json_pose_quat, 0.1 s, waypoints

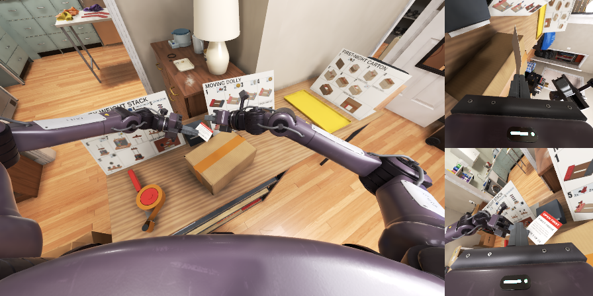R 568 58 284, 50 77 -39, 45 -62 -65, 0. L 569 121 197, 6 -89 -45, 8 -44 89, 0. Base. Head 0 54. Camera 129 1 691, 58 0 -81, 0 -100 0
{"right": {"position": [0.568, 0.058, 0.284], "rotation": [0.428, -0.829, -0.092, -0.347], "gripper": 0.000}, "left": {"position": [0.569, 0.121, 0.197], "rotation": [0.525, 0.850, 0.052, 0.006], "gripper": 0.000}, "base": [0.000, 0.000, 0.000], "head": [0.002, 0.944]}

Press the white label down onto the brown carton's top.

{"right": {"position": [0.558, 0.056, 0.271], "rotation": [0.320, -0.789, -0.398, -0.340]}, "left": {"position": [0.559, 0.115, 0.201], "rotation": [0.540, 0.840, -0.029, -0.036]}, "head": [-0.001, 0.943]}
